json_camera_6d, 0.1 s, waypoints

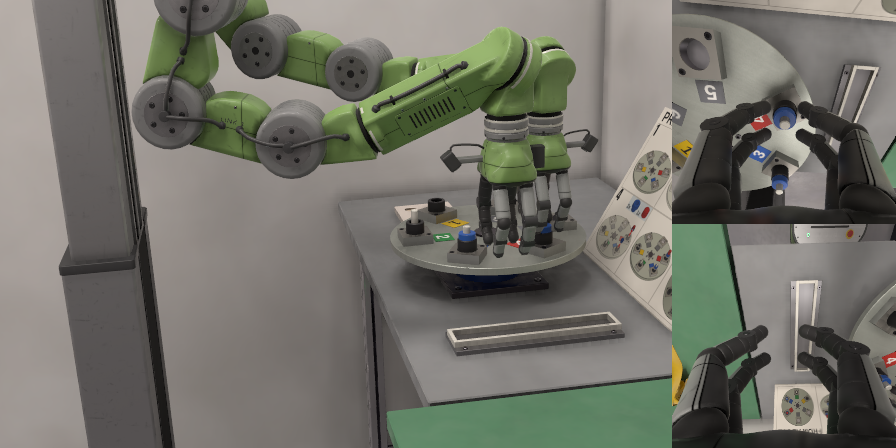R 241 23 1359, 5 95 32, -13 -31 94, 34, tips 19 -25 146, 18 25 146, -18 24 147, -18 -25 147. L 340 -7 1578, 6 95 32, 17 30 -94, 29, tips 18 23 147, 18 -23 146, -18 -23 147, -18 23 146. Base. Camera 645, -6 -95 -31
{"right": {"position": [0.241, 0.023, 1.359], "rotation": [-0.990, 0.092, -0.103, -0.127, -0.307, 0.943], "gripper": 0.034, "thumb": [0.019, -0.025, 0.146], "index": [0.018, 0.025, 0.146], "middle": [-0.018, 0.024, 0.147], "ring": [-0.018, -0.025, 0.147]}, "left": {"position": [0.340, -0.007, 1.578], "rotation": [0.983, -0.108, 0.147, 0.174, 0.303, -0.937], "gripper": 0.029, "thumb": [0.018, 0.023, 0.147], "index": [0.018, -0.023, 0.146], "middle": [-0.018, -0.023, 0.147], "ring": [-0.018, 0.023, 0.146]}, "base": [0.000, 0.000, 0.000]}

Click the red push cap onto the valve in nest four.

{"right": {"position": [0.240, 0.022, 1.359], "rotation": [-0.991, 0.093, -0.093, -0.117, -0.306, 0.945], "gripper": 0.034, "thumb": [0.019, -0.024, 0.147], "index": [0.018, 0.026, 0.147], "middle": [-0.018, 0.025, 0.147], "ring": [-0.018, -0.024, 0.147]}, "left": {"position": [0.335, -0.031, 1.579], "rotation": [0.983, -0.109, 0.147, 0.173, 0.302, -0.937], "gripper": 0.029, "thumb": [0.018, 0.023, 0.146], "index": [0.018, -0.022, 0.146], "middle": [-0.018, -0.023, 0.146], "ring": [-0.018, 0.022, 0.146]}, "base": [0.001, 0.000, 0.000]}
